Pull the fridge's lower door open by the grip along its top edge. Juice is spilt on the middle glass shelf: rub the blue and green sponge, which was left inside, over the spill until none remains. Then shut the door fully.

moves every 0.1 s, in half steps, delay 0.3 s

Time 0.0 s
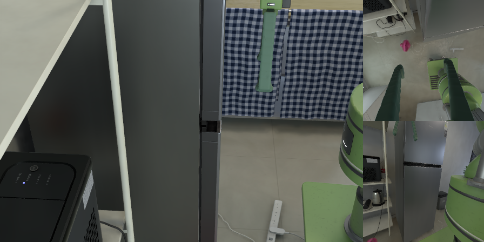C536 R547677546500600500515500599140e635596586

hold
R501504503502498501500
R501510505503494502500
R504520509508486502500
R506530517511478504500
R506540522515472506500
R507544527518470508500
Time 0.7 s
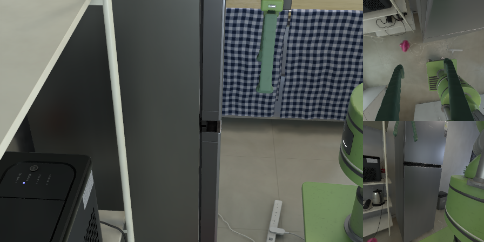C536 R547679546499600502512498599140e635595586

R508546526518468508500
R508546526518468508500
R507546527518468508500
R508546526518468508500
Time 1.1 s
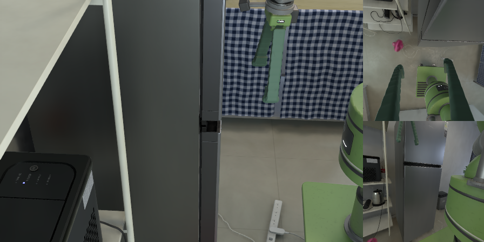C536 R549688551492599513491486599140e639594586

R507546525517468507500
R507546525517468507500
R507546527518468508500
R508546526518468508500
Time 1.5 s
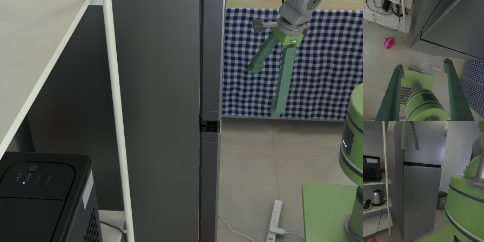C536 R550698557482596523469472591140e644593586

R507546525518468508500
R507546525519468507500
R505546524518468506500
R502546524517470507500
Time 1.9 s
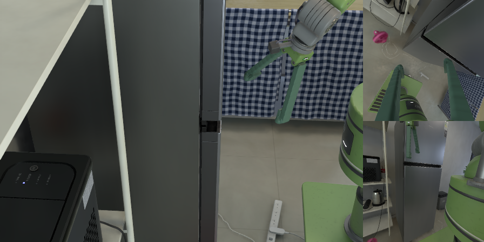C536 R552709563470590530450458576140e648592588

R498546524517470507500
R495546520518468508500
R489548515518468508500
R481548512517468507500
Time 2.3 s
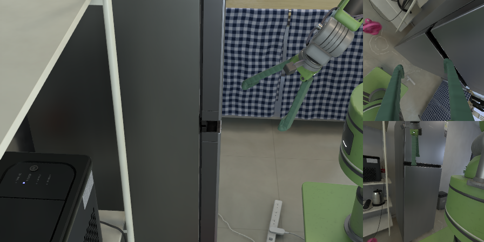C536 R552719568457584534437446555140e649592587

R472544509517470507500
R466542506517470507500
R471534502513476505500
R481522501507484504500
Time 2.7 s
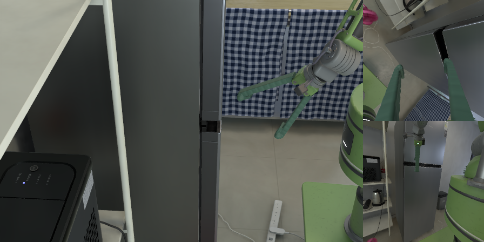C536 R549729572444576533430436531140e646593584

R491510499503492502500
R497504501
hold
hold
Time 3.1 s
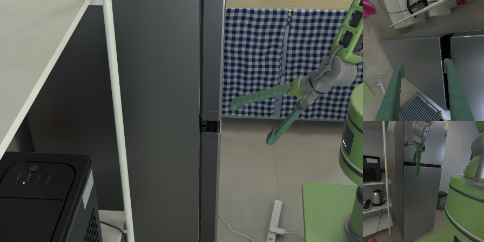C536 R544736572437572529429431514140e639595579

R499500502
R490506501
R479514504
R465522508
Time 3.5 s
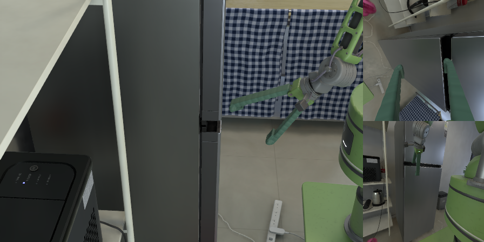C536 R544736572437572530429431514140e638596579

R457526510
R459526507
R467522504499498497500
R476516505500498493500
